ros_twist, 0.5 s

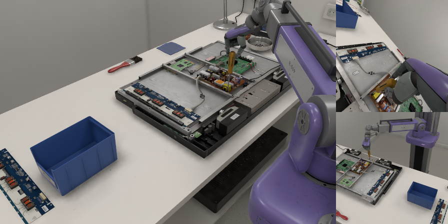R 566 -342 1049, 0 0 -100, 95 32 0, 2, tips 16 30 122, 16 62 122, 7 32 70, -8 29 64, -17 30 57. Camera -45 626 1596, 57 -56 -59, -71 -70 -2

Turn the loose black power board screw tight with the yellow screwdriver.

twist: {linear: {x: 0.002, y: 0.000, z: -0.010}, angular: {x: 0.00, y: 0.00, z: -0.07}}
gripper: {position: 0.000}
thumb: {thumb_x: 0.000, thumb_y: 0.000, thumb_z: 0.000}
index: {index_x: 0.000, index_y: 0.000, index_z: 0.000}
middle: {middle_x: 0.000, middle_y: 0.000, middle_z: 0.000}
ring: {ring_x: 0.000, ring_y: 0.000, ring_z: 0.000}
little: {little_x: 0.000, little_y: 0.000, little_z: 0.000}
